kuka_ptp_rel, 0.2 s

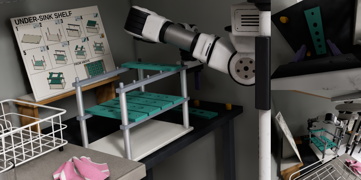R joints -16 111 101 106 72 74 100, 639 -283 956, 0 0 -100, 9 100 0, 71. Torso joints 661. Base. Camera -320 1098 1406, 65 -72 -25, -75 -65 -9

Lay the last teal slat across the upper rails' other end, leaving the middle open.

PTP_REL {A1 1.30, A2 1.49, A3 6.38, A4 0.67, A5 -0.19, A6 -6.30, A7 0.54}
